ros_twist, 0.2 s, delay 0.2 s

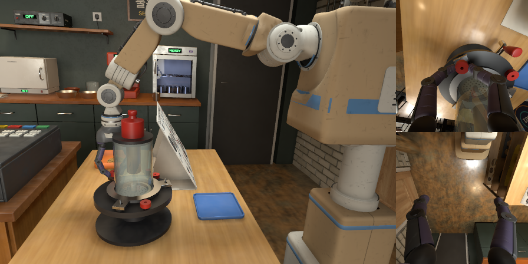R 385 -138 474, 0 0 -100, 0 100 0, 126, tips 0 -74 146, 0 74 147. L 104 725 136, 0 1 -100, 40 -92 -1, 20, tips 0 19 146, 0 -18 147. Base. Camera -649 558 480, 96 -11 -27, -10 -99 4

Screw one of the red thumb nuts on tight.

right_twist: {linear: {x: 0.000, y: 0.000, z: 0.000}, angular: {x: 0.00, y: 0.00, z: 0.00}}
right_gripper: {position: 0.126}
right_thumb: {thumb_x: 0.000, thumb_y: 0.000, thumb_z: 0.000}
right_index: {index_x: 0.000, index_y: 0.000, index_z: 0.000}
left_twist: {linear: {x: 0.003, y: 0.010, z: 0.005}, angular: {x: 0.02, y: 0.00, z: 0.00}}
left_gripper: {position: 0.006}
left_thumb: {thumb_x: 0.000, thumb_y: 0.000, thumb_z: 0.000}
left_index: {index_x: 0.000, index_y: 0.000, index_z: 0.000}
cmd_vel: {linear: {x: 0.000, y: 0.000}, angular: {z: 0.00}}
